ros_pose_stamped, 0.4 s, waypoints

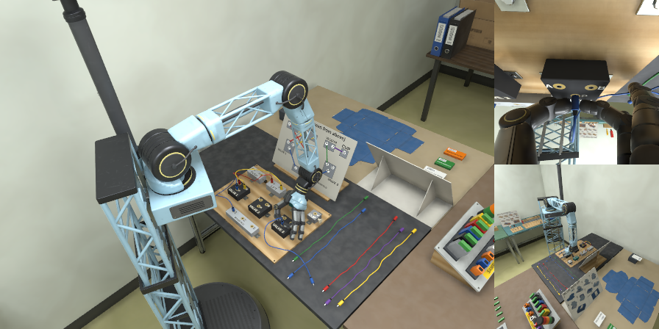R 464 63 59, -63 -23 -74, 34 -94 0, 11, tips 0 -20 157, 30 99 175, 0 14 159, -30 95 176. Camera 100 -960 1393, 17 74 -66, 94 -32 -11
pose: {position: {x: 0.4638, y: 0.0629, z: 0.0588}, orientation: {x: 0.919, y: 0.162, z: -0.355, w: 0.063}}
gripper: {position: 0.0110}
thumb: {thumb_x: 0.0000, thumb_y: -0.0201, thumb_z: 0.1570}
index: {index_x: 0.0303, index_y: 0.0991, index_z: 0.1750}
middle: {middle_x: 0.0000, middle_y: 0.0143, middle_z: 0.1594}
ring: {ring_x: -0.0303, ring_y: 0.0946, ring_z: 0.1759}

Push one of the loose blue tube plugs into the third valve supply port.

pose: {position: {x: 0.4684, y: 0.0642, z: 0.1012}, orientation: {x: 0.935, y: 0.165, z: -0.311, w: 0.042}}
gripper: {position: 0.0168}
thumb: {thumb_x: 0.0000, thumb_y: -0.0225, thumb_z: 0.1569}
index: {index_x: 0.0303, index_y: 0.1086, index_z: 0.1690}
middle: {middle_x: 0.0000, middle_y: 0.0181, middle_z: 0.1594}
ring: {ring_x: -0.0303, ring_y: 0.1066, ring_z: 0.1699}
